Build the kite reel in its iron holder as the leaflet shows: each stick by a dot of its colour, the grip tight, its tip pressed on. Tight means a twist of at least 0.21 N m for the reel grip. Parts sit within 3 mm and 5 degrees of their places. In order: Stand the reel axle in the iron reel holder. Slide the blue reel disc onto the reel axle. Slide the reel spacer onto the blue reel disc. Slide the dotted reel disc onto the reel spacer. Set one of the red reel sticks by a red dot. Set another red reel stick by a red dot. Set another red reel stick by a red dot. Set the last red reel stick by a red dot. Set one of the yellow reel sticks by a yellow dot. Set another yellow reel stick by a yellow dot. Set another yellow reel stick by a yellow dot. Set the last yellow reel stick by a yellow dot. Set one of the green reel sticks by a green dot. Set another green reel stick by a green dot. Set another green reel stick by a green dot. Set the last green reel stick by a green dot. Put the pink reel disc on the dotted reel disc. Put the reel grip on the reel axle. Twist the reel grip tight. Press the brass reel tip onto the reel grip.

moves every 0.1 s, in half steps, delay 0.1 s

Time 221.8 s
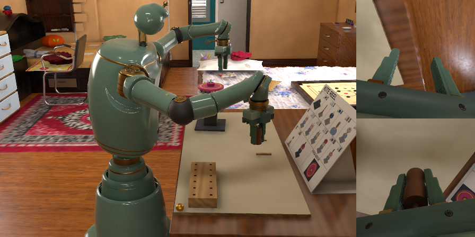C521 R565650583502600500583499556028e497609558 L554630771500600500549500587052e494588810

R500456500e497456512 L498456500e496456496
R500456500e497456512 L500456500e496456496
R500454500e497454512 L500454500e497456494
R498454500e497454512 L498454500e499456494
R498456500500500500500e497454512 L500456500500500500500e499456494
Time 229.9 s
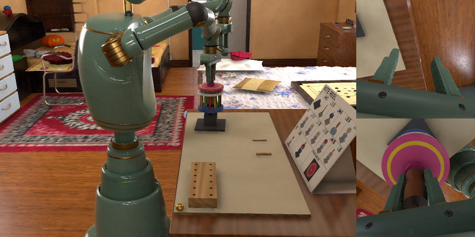C521 R531625697500600500442500418028e511543633 L554604770500600500549500587052e492561806

hold
R500502500500500500514
R500502500500500500512
hold
hold
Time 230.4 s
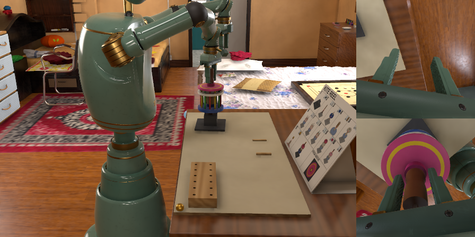C521 R531626697500600500441500419040e511543633 L554604770500600500549500587052e492561806

R498498498500488500500
R498498498500448500500
R498498500500410500500
R500500500500392500500
R500500500500390500500
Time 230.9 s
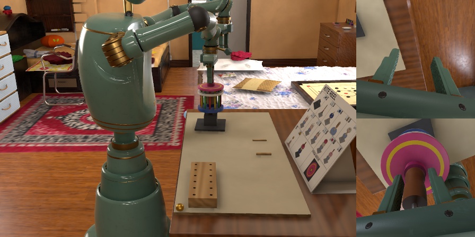C521 R531625697500600500484500401040e513547631 L554604770500600500549500587052e492561806

R500500500500390500500
R498498500500390500500
R498498500500390500500
R498500500500392500500
R500500500500390500500
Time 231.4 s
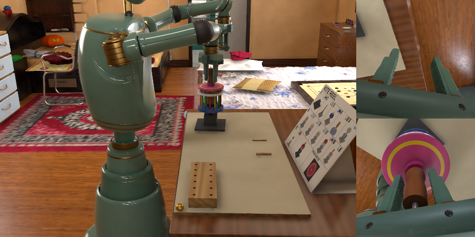C521 R531625697499600500577501436040e517559627 L554604770500600500549500587052e492561806

R500500500500390498500
R498500498500390498500
R498500498500390500500
R498500500500390500500
R498500502500390500500
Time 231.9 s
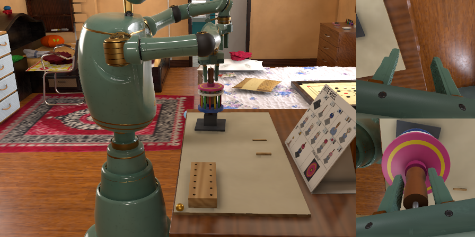C521 R531625697499600501594500533040e518570625 L554604770500600500549500587052e492561806

R498500500500390500500
R500498500500390500500
R500498500500390498500e497544506
R498500500500390498500
R498500500500390500500
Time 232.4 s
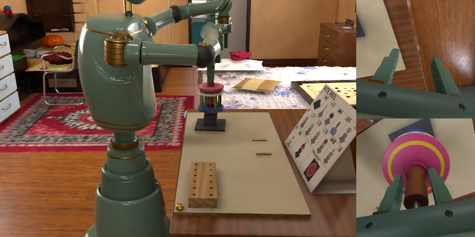C521 R531625697500600500519500598040e518580626 L554604770500600500549500587052e492561806

R498498500500392500500
R498500500500390500500e491540511
R498500500500392500500
R500500500500390500500e495520508
R500500500500392498500e500504502
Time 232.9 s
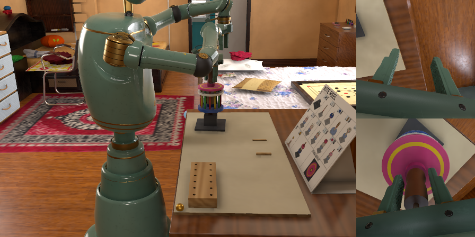C521 R531625697499600500425499566040e516590629 L554604770500600500549500587052e492561806

R500498500500390498500e500498498
R498498500500402500500
R498498500500440502500
hold
hold
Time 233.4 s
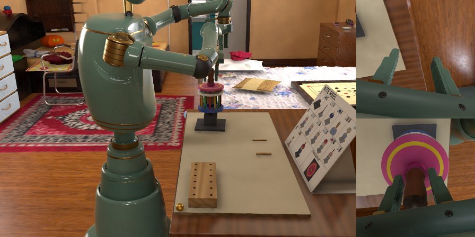C521 R531625697499600500400499494040e516592630 L554604770500600500549500587052e492561806

R498500500500502500460
hold
hold
hold
R498498500500510500500
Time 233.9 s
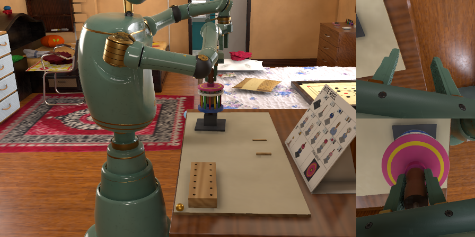C521 R531625697499600500400499495028e516592630 L554604770500600500549500587052e492561806

R498498500500550500500
R500498498500590498500
R500498498500606498500
R500498498500608500500
R500498500500610500500e505466490
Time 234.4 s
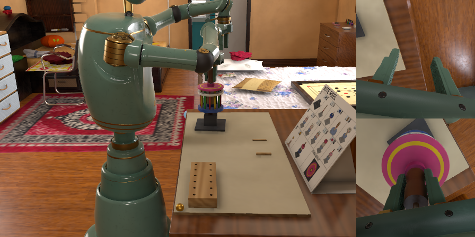C521 R531625697500600500418499557028e517586628 L554604770500600500549500587052e492561806

R500498500498610500500
R500498498498610500500
R500498498498608500500
R498498498498610500500
R498498498498610500500
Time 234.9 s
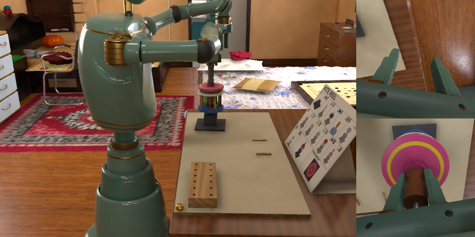C521 R531625697499600501507499600028e518576626 L554604770500600500549500587052e492561806

R498498498498608500500
R500498498498608500500
R500498498498608500500
R498498498498610502500
R498498498500610502500
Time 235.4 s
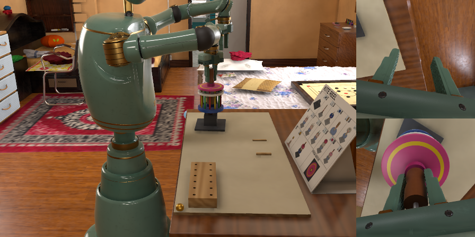C521 R531625697500600501589500546028e518564626 L554604770500600500549500587052e492561806

R498498500500610500500
R498498500498608500500
R498498500500610502500
R498498500500610502500
R498498500500610500500
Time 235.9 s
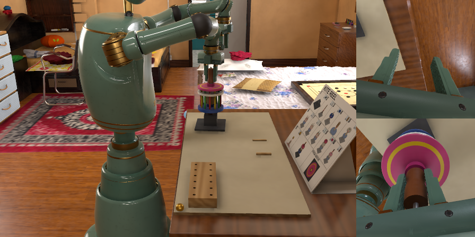C521 R531625697500600500585500447028e515553628 L554604770500600500549500587052e492561806

R498498500500610500500
R498496500500610500500
R498496500500610500500e487472513
R498496500500608500500e496492502
R500496498500608500500e498496500
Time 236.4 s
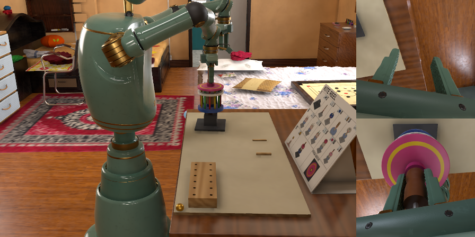C521 R531625697500600500498500400028e511543633 L554604770500600500549500587052e492561806

R500496498502610500500e496490504
R498496500500610500500
R498496500500600500500
R498496500500560500500
R498496500500520500500
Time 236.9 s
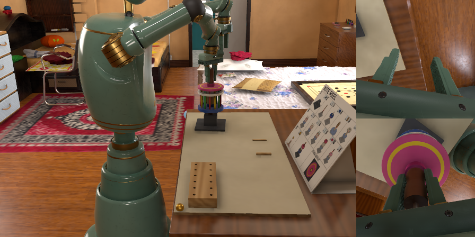C521 R531625697500600500418500443028e509539635 L554604771500600500549500587052e492561806

hold
hold
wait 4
R498496500500500500515
R498496500500500500512
hold
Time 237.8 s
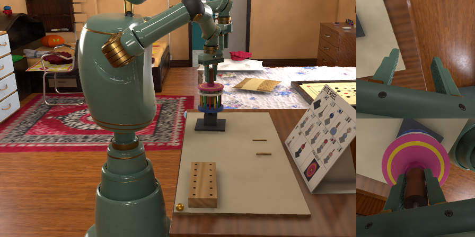C521 R531625697500600500416500446030e508538636 L554604770500600500549500587052e492561806

hold
R500500498500490500500
R500500498500450500500
R498498500500412500500
R498498500500396500500
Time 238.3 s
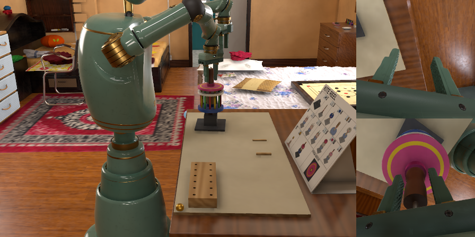C521 R531625697500600500426500433040e510540635 L554604771500600500549500587052e492561806

R500500498500392500500
R500500500500392500500
R498500500500394500500
R498500500500392500500
R498500500500394500500
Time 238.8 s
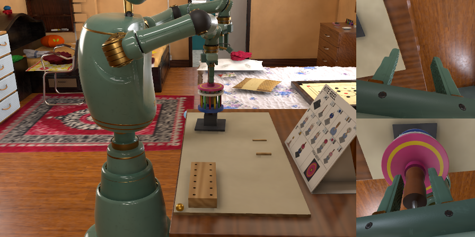C521 R531625697499600500516500401040e515551629 L554604770500600500549500587052e492561806

R500500500500392500500
R500500500500392500500
R498500500500392498500
R498500500500392500500
R498500498500392500500
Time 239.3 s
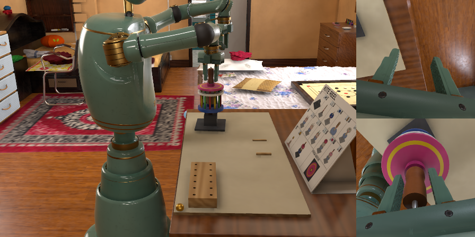C521 R531625697500600500592500461040e517562626 L554604770500600500549500587052e492561806

R500500498500392500500
R500500500500392500500
R498500500500392500500
R498500500500394500500
R498500500500394498500
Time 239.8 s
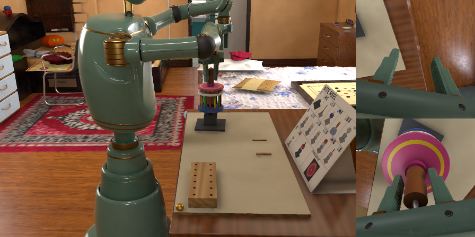C521 R531625697499600500581501558040e518573626 L554604770500600500549500587052e492561806

R498500500500392498500
R498500500500392500500
R500500500500394500500e495544510
R500500500500394500500
R498500500500392500500
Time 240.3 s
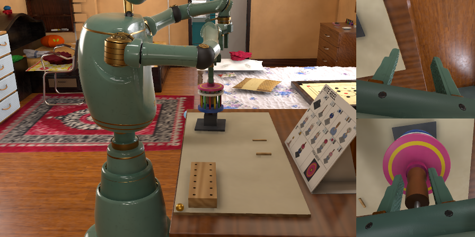C521 R531625697500600500494500600040e518583627 L554604770500600500549500587052e492561806

R498500500500392500500
R498500500500394500500
R498500500500392500500e496512504
R498500500500392500500e498504500
R500500500500402500500e500500500
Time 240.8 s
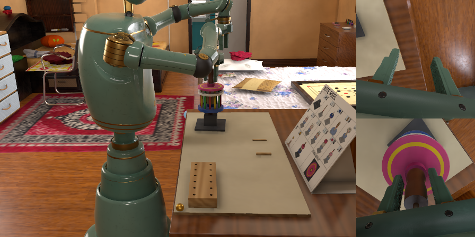C521 R531625697499600500412500548040e516591629 L554604770500600500549500587052e492561806

R500500500500442500500
R500498500500480500500
hold
R498498500502502500460
hold
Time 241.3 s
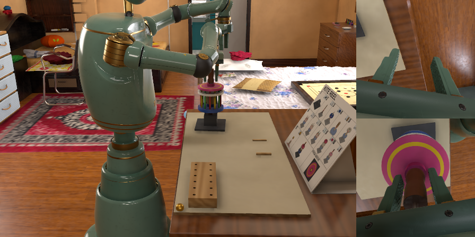C521 R531625697500600500400500502040e516591629 L554604770500600500549500587052e492561806

R500500500500500500500
hold
R498500500500510500500
R498500500500550500500
R500500498500590500500
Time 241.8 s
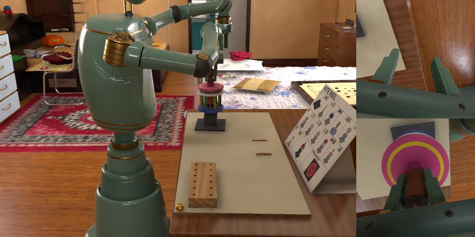C521 R531625697499600500400499506028e516591629 L554604770500600500549500587052e492561806

R500500498500606500500
R500500500498608500500
R498500500498608500500e505464494
R500500498498610500500
R500500498498610500500
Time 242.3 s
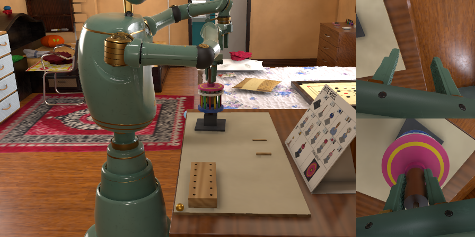C521 R531625697499600501446499584028e518581626 L554604770500600500549500587052e492561806

R500500498498610500500
R500500498498610500500
R500500498498608500500
R500498498498608500500
R498498498498608500500
